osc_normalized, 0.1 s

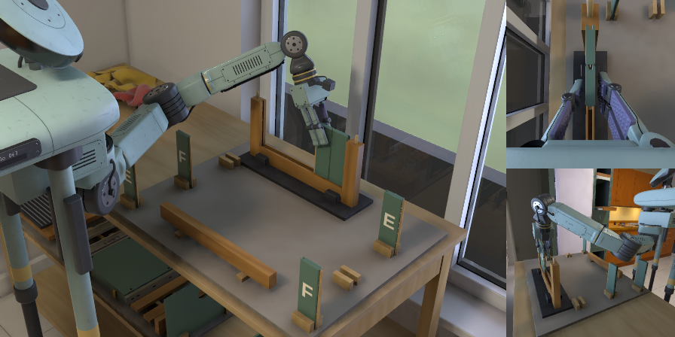R 826 -168 185, -1 -47 -88, -100 2 0, 25. Base. Camera -414 -1135 1036, 61 60 -52, 71 -71 1

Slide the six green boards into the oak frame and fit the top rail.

[-0.001, -0.002, 0.014, 0.000, 0.000, 0.000, 0.58, 0.000, 0.000, 0.000]
